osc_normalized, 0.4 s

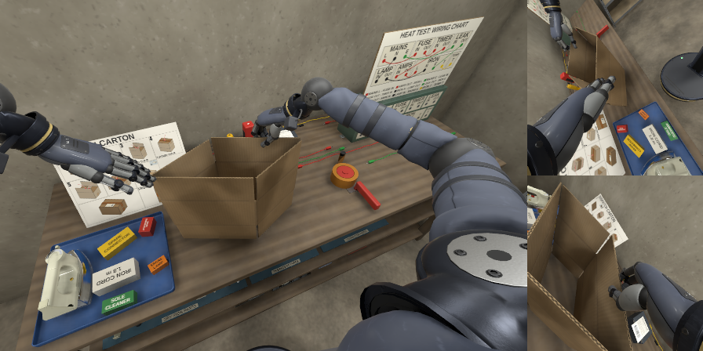R 595 -300 324, 7 4 -100, 82 57 9, 0, tips 24 55 117, 19 73 125, 5 47 124, -12 54 122, -28 87 110. L 537 128 399, 1 30 -95, 1 95 30, 29, tips 55 -104 75, 26 -144 96, 4 -153 102, -18 -145 97, -40 -123 85. Base. Head -28 48. Camera 120 -37 781, 59 -32 -74, -47 -88 0

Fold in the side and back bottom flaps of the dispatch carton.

[-0.011, -0.041, -0.003, 0.003, -0.006, 0.345, 1.00, 0.000, 0.000, 0.000, 0.000, 0.000, 0.000, 0.000, 0.000, 0.000, 0.000, 0.000, 0.000, 0.000, 0.000, 0.000, 0.000, 0.000, 0.000, 0.000, 0.000, 0.000, 0.40, 0.000, 0.000, 0.000, 0.000, 0.000, 0.000, 0.000, 0.000, 0.000, 0.000, 0.000, 0.000, 0.000, 0.000, 0.000, 0.000, 0.000, 0.000, 0.000, 0.000]
